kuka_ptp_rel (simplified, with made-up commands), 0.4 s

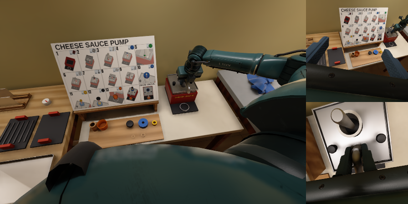R joints 56 64 -73 91 -117 64 47, 505 -408 138, 28 -8 -96, -28 -96 0, 20. L joints 14 52 58 142 -71 98 7, 291 295 532, 72 -56 -40, -63 -78 -6, 110. Torso joints 482. Base. Head -25 52. Camera 97 -32 642, 56 -26 -79, -42 -91 0

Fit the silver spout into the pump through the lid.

R: PTP_REL {A1 0.13, A2 0.53, A3 0.15, A4 1.09, A5 -0.32, A6 0.29, A7 0.62}
R: GRIP(49.7)
L: PTP_REL {A1 -0.02, A2 -0.10, A3 0.12, A4 -0.01, A5 0.05, A6 0.10, A7 -0.06}
